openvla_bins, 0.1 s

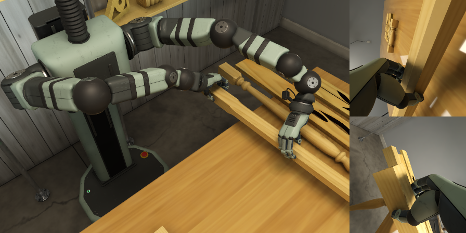R 148 -82 1074, 43 61 67, 58 -75 30, 37, tips 13 13 104, 16 63 105, 3 62 105, -11 61 102. L 350 98 905, 33 84 43, 77 -50 39, 36, tips 13 -14 105, 17 -62 105, 3 -62 105, -10 -63 103. Camera 1745, -6 -66 -75

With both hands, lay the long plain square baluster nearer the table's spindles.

122 129 126 128 128 128 71 128 128 128 128 128 128 128 128 128 128 128 128 121 129 127 128 128 128 66 128 128 128 128 128 128 128 128 128 128 128 128
